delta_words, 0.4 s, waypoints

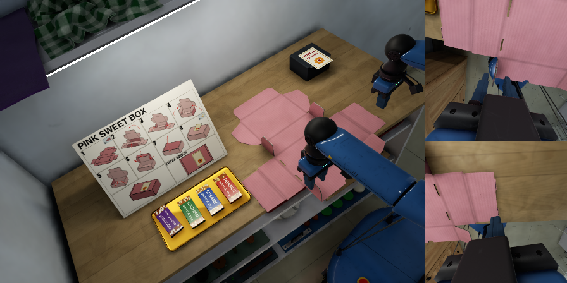R 407 850 734, 0 100 0, 78 0 63, 0. L 140 842 467, 0 100 -1, 83 0 55, 34. Base. Camera 927, -15 78 61, 98 19 0

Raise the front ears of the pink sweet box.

R right 0 L down 65 tipaway 0 close 12 B500500500
